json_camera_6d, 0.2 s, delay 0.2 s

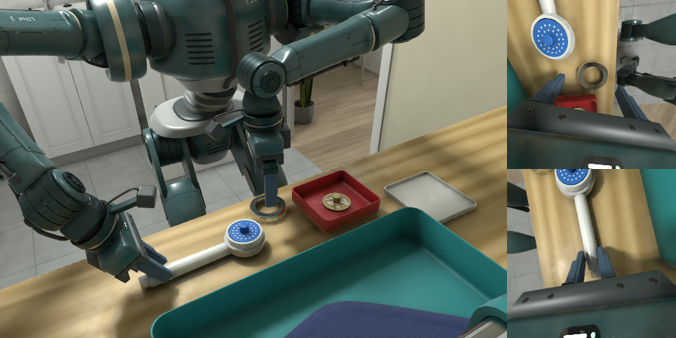R -148 157 644, 49 57 66, 46 48 -75, 24. L 22 26 748, 5 83 56, -17 -54 82, 94. Base. Camera 511, -5 -83 -56
{"right": {"position": [-0.148, 0.157, 0.644], "rotation": [0.743, -0.669, 0.026, 0.457, 0.478, -0.750], "gripper": 0.024}, "left": {"position": [0.022, 0.026, 0.748], "rotation": [-0.983, 0.139, -0.116, -0.174, -0.541, 0.823], "gripper": 0.094}, "base": [0.000, 0.000, 0.000]}

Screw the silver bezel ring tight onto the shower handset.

{"right": {"position": [-0.148, 0.157, 0.644], "rotation": [0.743, -0.669, 0.027, 0.458, 0.478, -0.750], "gripper": 0.001}, "left": {"position": [0.024, 0.031, 0.755], "rotation": [-0.983, 0.140, -0.115, -0.173, -0.546, 0.820], "gripper": 0.094}, "base": [0.000, 0.000, 0.000]}
